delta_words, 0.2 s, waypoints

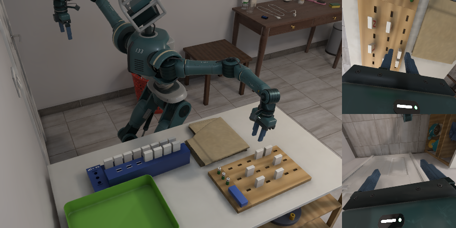R -575 724 1665, 0 100 0, 56 0 -83, 110. L 390 945 1069, -10 99 -5, -44 0 90, 32. Base. Camera 1141, 0 61 79, 100 0 0

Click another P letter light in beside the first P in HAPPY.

R right 0 L right 45 down 2 away 32 tipaway 0 B500500500
